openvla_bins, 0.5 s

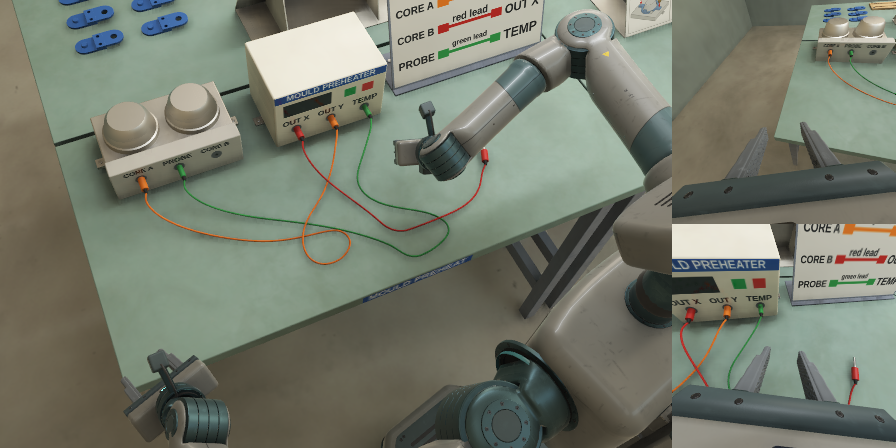R 165 -172 1473, -12 -20 97, 99 -9 10, 50. L -315 244 1130, -51 -10 86, 73 -58 36, 60. Base. Camera 1270, 3 -51 -86

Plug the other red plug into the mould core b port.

223 132 140 128 142 154 99 128 128 128 128 128 128 120 128 128 128
